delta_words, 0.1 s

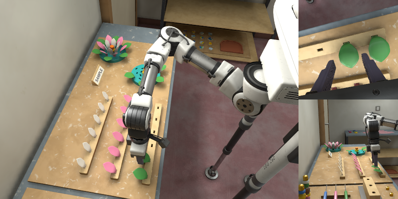R 5 780 390, 7 100 0, -16 1 -99, 54. Base. Camera 1652, 3 77 64, 100 -4 0

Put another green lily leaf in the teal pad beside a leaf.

R right 1 down 7 near 2 tipaway 0
